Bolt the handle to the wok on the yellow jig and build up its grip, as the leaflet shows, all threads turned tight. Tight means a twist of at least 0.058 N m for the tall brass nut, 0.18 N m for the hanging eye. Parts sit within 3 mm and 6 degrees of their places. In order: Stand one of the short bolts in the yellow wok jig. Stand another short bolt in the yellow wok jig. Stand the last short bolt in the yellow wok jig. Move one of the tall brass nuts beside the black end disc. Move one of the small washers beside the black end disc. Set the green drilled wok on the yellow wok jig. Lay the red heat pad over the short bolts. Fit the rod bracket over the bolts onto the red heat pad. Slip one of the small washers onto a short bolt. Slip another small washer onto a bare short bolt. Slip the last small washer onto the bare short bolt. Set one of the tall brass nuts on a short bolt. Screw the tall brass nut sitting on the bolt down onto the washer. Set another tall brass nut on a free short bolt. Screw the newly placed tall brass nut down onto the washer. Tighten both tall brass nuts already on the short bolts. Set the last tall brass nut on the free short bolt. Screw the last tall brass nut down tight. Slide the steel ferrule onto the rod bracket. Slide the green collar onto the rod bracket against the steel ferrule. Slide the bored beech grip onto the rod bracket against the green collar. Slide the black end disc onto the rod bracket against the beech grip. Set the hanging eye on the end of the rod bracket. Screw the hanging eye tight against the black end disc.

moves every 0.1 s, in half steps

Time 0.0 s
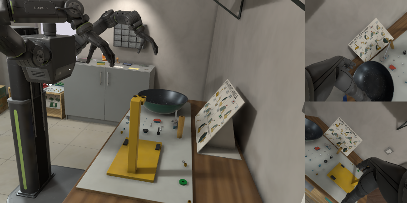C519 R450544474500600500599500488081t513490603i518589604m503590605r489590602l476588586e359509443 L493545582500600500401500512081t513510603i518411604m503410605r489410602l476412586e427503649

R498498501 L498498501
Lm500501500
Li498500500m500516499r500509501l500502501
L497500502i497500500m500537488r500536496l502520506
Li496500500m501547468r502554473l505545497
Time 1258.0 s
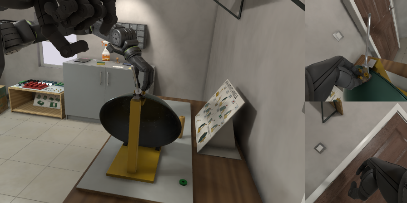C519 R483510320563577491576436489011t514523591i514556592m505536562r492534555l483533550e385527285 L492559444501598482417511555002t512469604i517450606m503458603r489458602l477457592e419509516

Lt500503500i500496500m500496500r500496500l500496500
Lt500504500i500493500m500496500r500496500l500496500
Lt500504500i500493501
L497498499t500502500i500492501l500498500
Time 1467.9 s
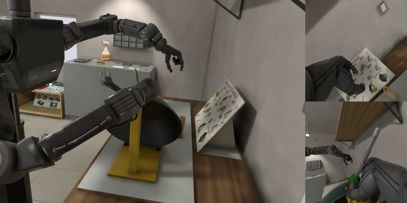C519 R491556431480542589576450541013t515521591i514555592m505537557r491534551l482534546e420582360 L528551509525597494406526522020t513483605i513438605m505463562r492467555l482467550e440510569

Rt500499500i500501500
Rt500498500i500502500
Rt500497500i500503500
Rt500496500i500503500
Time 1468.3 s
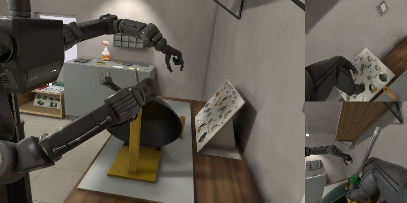C519 R491556432480542588576450541016t515518591i514557592m505537557r491534551l482534546e420582360 L528551509525597494406526522020t513483605i513438605m505463562r492467555l482467550e440510569

Rt499494500i499508500m500500502r500500502l500500501
Rt498497500m500499504
Rm500499504l500500501
Ri500501499m500500503r500500502l500500501
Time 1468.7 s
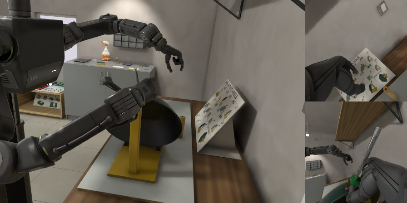C519 R491556432480542589576450541023t514514591i513564592m505536560r491534553l482534547e420582360 L528551509525597494406526522020t513483605i513438605m505463562r492467555l482467550e440510569

Rm500500502l500500501
Rr500500502l500500501
Rl500500501
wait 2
Rr500499501 Lt500501500i500499500m500500501
Rl500499501 Lt499506501i501492502m500500510
Lt499516501i502486502m499491528
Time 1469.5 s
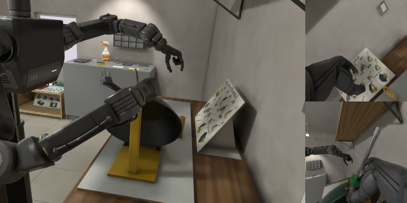C519 R491556432480542589576450541023t513515591i514564591m505536562r491533556l482533549e420582360 L528551509525597494406526522026t513487605i513433606m505464568r492467555l482467550e440510569

Lt500523499i505478499m499467539
Rl501500501 Lt500521498i505482498m500450532
Li505488497m501460515
Lm502476502
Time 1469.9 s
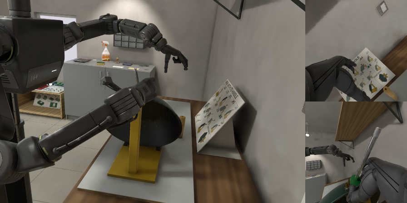C519 R491556432480542589576450541023t513515591i514564591m505536562r491533556l482533550e420582360 L528551509525597494406526522079t512508604i519413605m504420606r492467555l482467550e440510569

Lm501490499
hold
Li500499500m500497500
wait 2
R506498479 L502516496499498503500t500496501i500503501m500502500
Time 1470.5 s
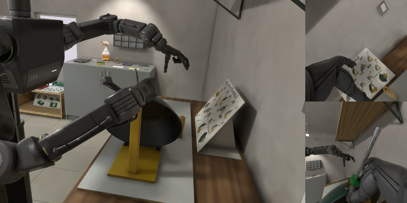C519 R491556432480542589576450541023t513515591i514564591m505536562r491533556l482533550e420582360 L528551509525597494406526522081t512510603i520410604m505410605r492467555l482467550e440510569

R516494458 L510540493502498506500t500489501i500511501m500508500
R527486432494504499500 L522572490503496512500t500485501i500515501m500513500
R534478415491512497500 L532598486504496517500t500487500i500513500m500513500e556520465
R530464415484522494500 L538616482503494519500t500490500i500505500m500513500e567522453
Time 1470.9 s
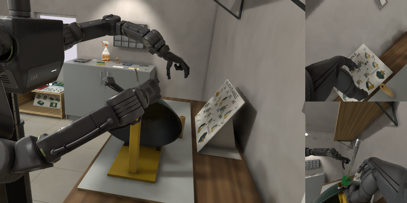C519 R495554424481543588577451541023t513515591i514564591m505536562r491533556l482533550e421579357 L530559508521598495404521521064t512498605i520423605m505420605r492467555l482467550e445511566

R522454425477530491500 L540624481504494521500t500495500i500505500m500505500
R514448435473536489500 L539628483504492521500i500504500m500505500
R512446439473538489500 L538626485504492521500t500495500i500502500m500501500l500500499
R512446442473538489500 L533620485502494518500t500499500i500502500m500502500
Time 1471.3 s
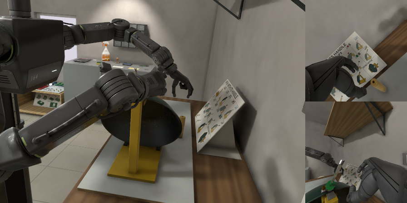C519 R500548411498555583581452533023t513515591i514564591m505536562r491533556l482533550e419571348 L537580505508600498402508517049t512491605i520429605m505429605r492467555l482467550e457516556

R512446442473538489500 L527608487502496513500i500501500
R512448442472538490500 L516588492503496508500t500502500l501500500e536538457
R512448442472538490500 L507564496e523528470
R513448443472538490500e496462476 L502538499e514514481
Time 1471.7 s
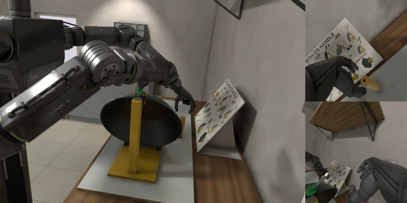C519 R503539401520567571584451523023t513515591i514564591m505536562r491533556l482533550e417562340 L542598503500600500401500515048t512490605i520430605m505430605r492467555l482467550e464523548

R513448443472538487500e494450470 L498518501500500500500
R516448444472538487500e499450474 L498504501
R516448444472538487500e503450479
R514448445473538489500
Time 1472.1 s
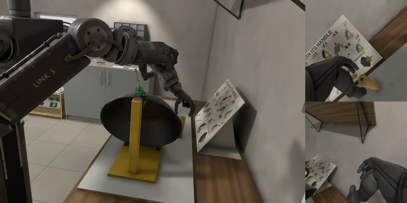C519 R507530389540576551585448511023t513515591i514564591m505536562r491533556l482533550e416554335 L542602503500600500401499514048t512491605i520430605m505430605r492467555l483467550e465524547

R513448443472540490500
R516448444472540490500
R516450444472538490500
R516450444473538489500
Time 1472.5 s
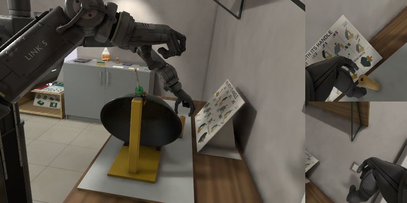C519 R510522379554580527583444500023t513515591i514564591m505536562r491533556l482533550e418547334 L542602503500600500401500514048t512491605i520430605m505430605r492467555l483467550e465524547

R515452447473538489500
R513452448473538489500
R514456452474534491500e521468503
R511464462478528493500e514468500
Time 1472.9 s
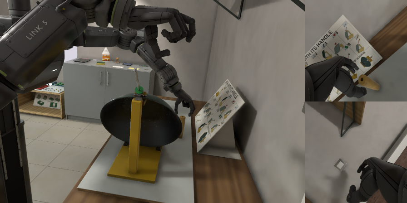C519 R513514369562579502579439492023t513515591i514564591m505536562r491533556l482533550e422543335 L542602503500600500401500514048t512491605i520430605m505430605r492467555l483467550e465524547

R507474471484520494500e509470499
R502484484491512497500e503482498
hold
R498496497499502498500
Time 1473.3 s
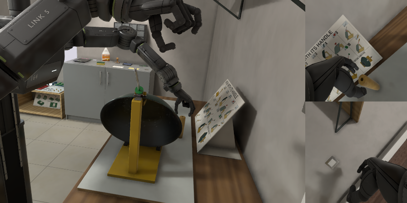C519 R515511365563577491576436489023t513515591i514564591m505536562r491533556l482533550e423539334 L542602503500600500401500514048t512491605i520430605m505430605r492467555l483467550e464524547

hold
hold
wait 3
R498500504
hold
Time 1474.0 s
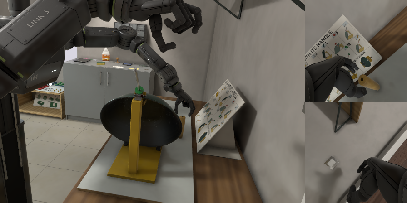C519 R515510365563577491576436489023t513515591i514564591m505536562r491533556l482533550e422539334 L542602503500600500401500514048t512491605i520430605m505430605r492467555l483467550e464524547

hold
R498498501
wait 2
L497512499
L497524499
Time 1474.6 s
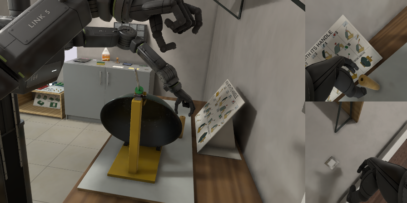C519 R515510365563577491576436489023t513515591i514564591m505536562r491533556l482533550e423539334 L542602503500600500401500514048t512491605i520430605m505430605r492467555l483467550e465524547

L497534499
L497536499
L498530501
L497526499
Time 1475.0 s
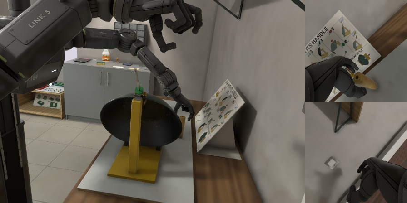C519 R515510365563577491576436489023t513515591i514564591m505536562r491533556l482533550e423539334 L542608503499600500401499514048t512491605i520430605m505430605r492467555l483467550e465527546

hold
hold
hold
hold
Lt500498500i500503500m500503500
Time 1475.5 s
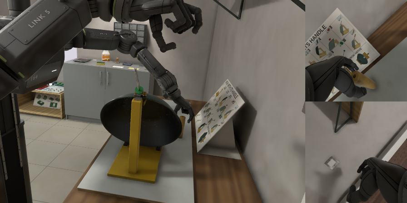C519 R515510365563577491576436489023t513515591i514564591m505536562r491533556l482533550e423539334 L542610503500600500401500514048t512491605i520430605m505430605r492467555l483467550e466529546

L498500501t500495500i500505500m500505500
Li500505500
Lt500496500i500505500m500505500
L497498499t500496500i500505500m500505500
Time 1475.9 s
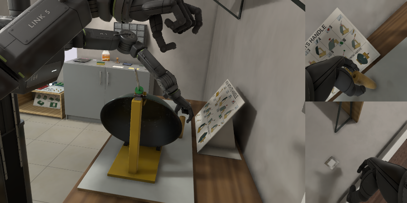C519 R515510365563577491576436489023t513515591i514564591m505536562r491533556l482533550e423539334 L542610503500600500401500514038t512486605i520436605m505435605r492467555l483467550e466529546

Lt500496500i500505500m500505500
Lt500496500i500505500m500505500
Lt500495500i500505500m500505500
Lt500495500i500505500m500504500
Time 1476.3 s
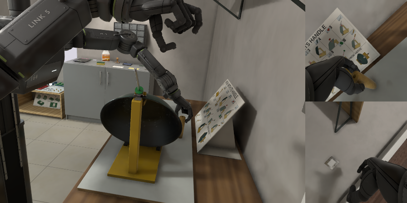C519 R515510365563577491576436489023t513515591i514564591m505536562r491533556l482533550e423539334 L542610503500600500401500514026t513481605i520442605m505442605r492467555l483467550e466529546

Lt500495500i500505500m500505500
Lt500501500i500500499m500505500
Lm500505500
Lt501491498i499504499m500501499
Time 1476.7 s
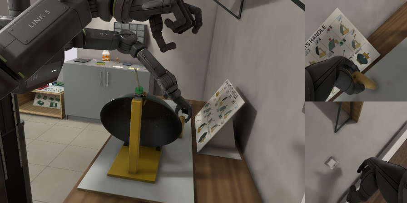C519 R515510365563577491576436489023t513515591i514564591m505536562r491533556l482533550e423539334 L542610503500600500401500514025t512483605i520443605m505446606r492467555l483467550e466529546

Lt501483496i499508499m500503498r500500498l500500498
Lt501486497i499506500m500501499
Lt501487497i499508498m500504498r500500497
Lt502487497m500505498l501500498
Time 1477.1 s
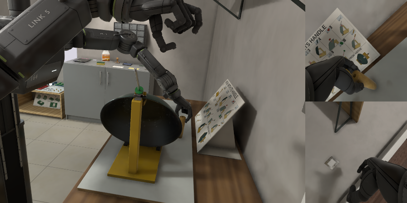C519 R515510365563577491576436489023t513515591i514564591m505536562r491533556l482533550e423539334 L542610503500600500401500514022t512479604i520444606m505445605r492467553l482467548e466529546

Lr500500498
Lr500500498l500500498
Lr500500498l500500498
hold
L498488501r500500498l500500498
L497468499
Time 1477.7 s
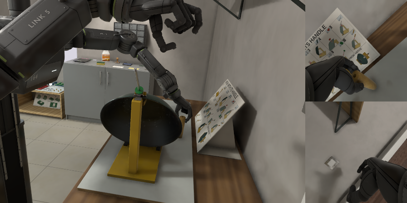C519 R515510365563577491576436489023t513515591i514564591m505536562r491533556l482533550e423539334 L542610503500600500401500514022t512479604i520444605m505445605r492467550l483467545e466529546

L494438499502500499500e494466509
L491406494503502498500i499508498r499499499l500499499e490450514
L484382491506502498500e487434513
L477370484510504501500t502486497i499509498
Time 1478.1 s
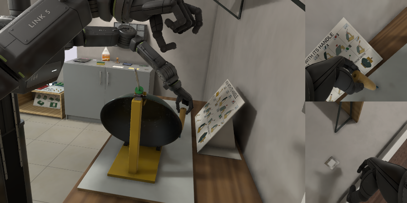C519 R515510365563577491576436489023t513515591i514564591m505536562r491533556l482533550e423539334 L541597503501600502401500515022t512479604i520444605m505445605r492466548l482466543e464521548

L472364480513504501500t503484496i499510497m499505498r500499499l500499499
L468362478516504502500t503482495i498511497m499506498
L467362476517504501500m500507498r500499499e484432498
L467362476517504501500m500506498r500499499e486434493
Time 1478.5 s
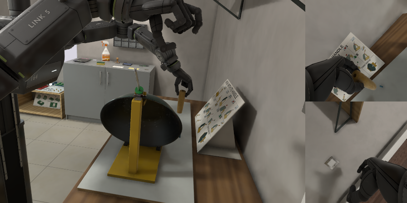C519 R515510365563577491576436489023t513515591i514564591m505536562r491533556l482533550e423539334 L537574499501600510401499517021t512479604i520444605m505446605r492465547l482465543e460510550

L467362476517504501500e487434487
L467364476516504502500e486434483
L467364476516504502500e487436477
L468370478516504502500e488438474
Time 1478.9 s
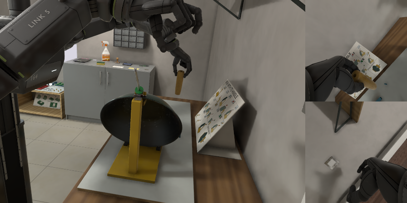C519 R515510365563577491576436489023t513515591i514564591m505536562r491533556l482533550e423539334 L532551496501598519402498519021t513479604i520444606m505446605r492465547l482465542e457498548

L472386480513504501500
L478412486511504502500
L486444490
L492470496
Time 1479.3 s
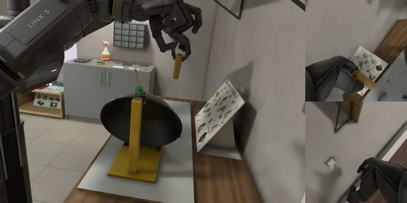C519 R515510365563577491576436489023t513515591i514564591m505536562r491533556l482533550e423539334 L528535493501597525402495521021t513479604i520444606m505446605r492465547l482465542e456491545

hold
L498496501502500499500
hold
hold
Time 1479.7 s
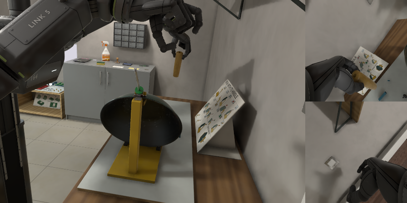C519 R515510365563577491576436489023t513515591i514564591m505536562r491533556l482533550e423539334 L528534493501597526402495521021t513479604i520444606m505446605r492465547l482465542e456491545

hold
Lt502482495i499512496r500499500 B500495500
B500487500
B500477500
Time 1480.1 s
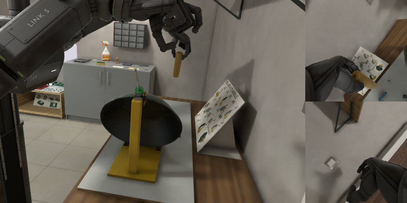C519 R515510364563577490576436489023t513515591i514564591m505536562r491533556l482533550e422539332 L528534492501597526402495521021t512479605i520444605m505446605r492464547l482465542e455491543

B500467499
B500458499
B500452499
B499446499
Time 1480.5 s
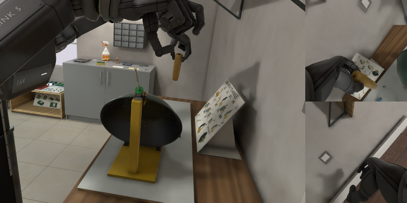C519 R512510346563577491576436489023t513515591i514564591m505536562r491533556l482533550e419539315 L525534474501596526402495521021t512479605i521444605m505446605r492464547l482465542e453491526

B499441499
B500438499
B500437499
B500436499
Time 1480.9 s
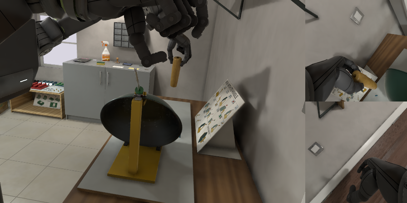C519 R508510320563577490576436489023t513515591i514564591m505536562r491533556l482533550e415539290 L521534448501596526402495522021t512479605i521444605m505446605r492464547l482465542e449491500

B500437499
B500440499
B499445499
B500451499
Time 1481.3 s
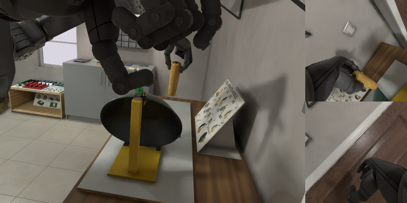C519 R504511293563577490576436488023t513515591i514564591m505536562r491533556l482533550e411539264 L518534421501596527403495522021t512479605i521444605m505446605r492464547l482465542e446491474

B500458500
B500466500
Lt504482495i497512496m500505498 B500474500
B500484499
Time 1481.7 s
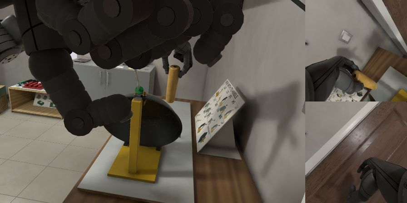C519 R501511278563577490576436488023t513515591i514564591m505536562r491533556l482533550e409539249 L515534406501596527403495522021t512479605i521444605m505446605r492464547l482465542e444491459

B500493500
hold
hold
hold
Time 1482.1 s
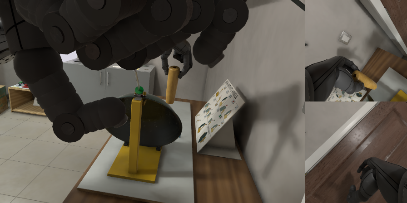C519 R501510277563577490576436489023t513515591i514564591m505536562r491533556l482533550e409539247 L515534405501596526403495522021t513479605i520444605m505446605r492464547l482465542e443491457

hold
hold
L489482491504504499500e497482488
L479464483510508501500t501482495e490464478
